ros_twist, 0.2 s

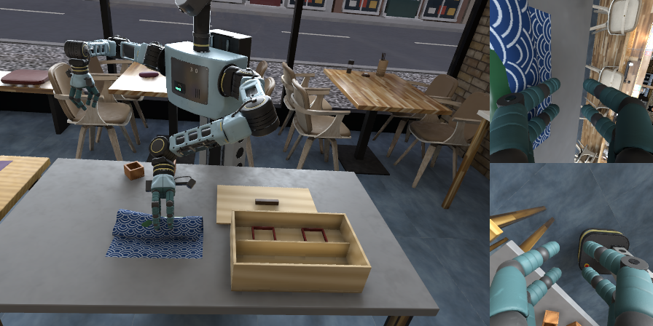R 331 -380 159, 0 0 -100, -100 -9 0, 27, tips 18 -21 131, 19 21 131, -19 21 131, -19 -21 131. L 554 340 85, 56 59 -58, 40 42 81, 26, tips 18 21 131, 19 -21 132, -19 -23 131, -19 21 131. Base. Camera 1020 904 704, -72 -49 -50, -60 80 8

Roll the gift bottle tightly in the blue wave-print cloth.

right_twist: {linear: {x: 0.000, y: 0.000, z: 0.000}, angular: {x: 0.00, y: 0.00, z: 0.00}}
right_gripper: {position: 0.027}
right_thumb: {thumb_x: 0.000, thumb_y: 0.000, thumb_z: 0.000}
right_index: {index_x: 0.000, index_y: 0.000, index_z: 0.000}
right_middle: {middle_x: 0.000, middle_y: 0.000, middle_z: 0.000}
right_ring: {ring_x: 0.000, ring_y: 0.000, ring_z: 0.000}
left_twist: {linear: {x: 0.079, y: 0.085, z: -0.002}, angular: {x: 0.00, y: 0.00, z: 0.00}}
left_gripper: {position: 0.030}
left_thumb: {thumb_x: 0.000, thumb_y: 0.000, thumb_z: 0.000}
left_index: {index_x: 0.000, index_y: 0.000, index_z: 0.000}
left_middle: {middle_x: 0.000, middle_y: 0.005, middle_z: -0.001}
left_ring: {ring_x: 0.000, ring_y: 0.000, ring_z: 0.000}
cmd_vel: {linear: {x: 0.000, y: 0.000}, angular: {z: 0.00}}
